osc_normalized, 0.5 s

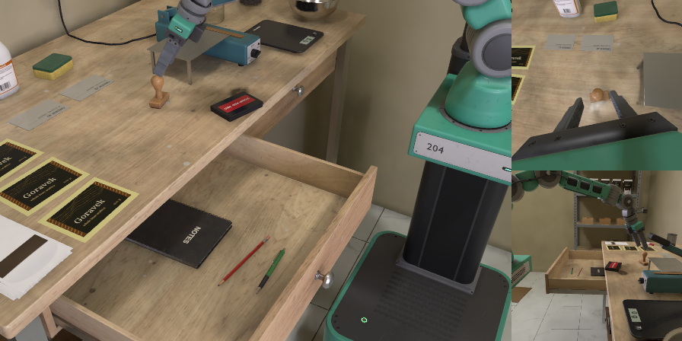R 290 -684 262, 16 -46 -87, -95 -32 0, 60. Camera 1198 92 829, -69 -40 -60, -50 86 1

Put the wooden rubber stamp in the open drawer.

[0.035, -0.171, -0.329, 0.000, 0.000, 0.000, -0.09]
